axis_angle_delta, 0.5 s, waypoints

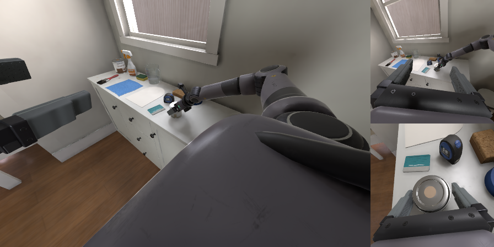R 547 -499 845, 70 0 -71, -1 -100 0, 94. L 365 -67 1211, 41 -90 -16, -88 -34 -32, 94. Camera 111 -64 1291, 47 -57 -68, -77 -64 0

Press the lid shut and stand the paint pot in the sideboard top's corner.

right position: -0.1 0.0 -0.9; rotation: -0.67 0.74 -0.07 0.3
left position: 0.0 0.0 0.0
